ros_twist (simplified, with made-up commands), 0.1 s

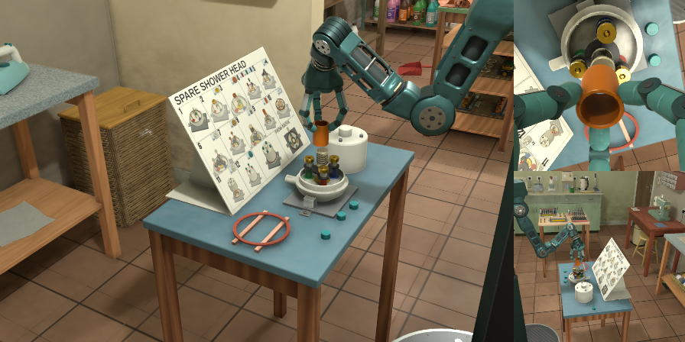R 380 -220 207, 0 0 -100, 3 100 0, 33, tips 0 -25 152, 22 13 152, -21 12 152. Base. Camera 725 985 766, -13 -87 -48, -99 17 -2

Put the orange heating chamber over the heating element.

twist: {linear: {x: -0.004, y: -0.002, z: -0.043}, angular: {x: 0.08, y: 0.01, z: -0.08}}
gripper: {position: 0.018}
thumb: {thumb_x: 0.000, thumb_y: 0.000, thumb_z: 0.000}
index: {index_x: 0.000, index_y: 0.000, index_z: 0.000}
middle: {middle_x: 0.000, middle_y: 0.000, middle_z: 0.000}
cmd_vel: {linear: {x: 0.000, y: 0.000}, angular: {z: 0.00}}
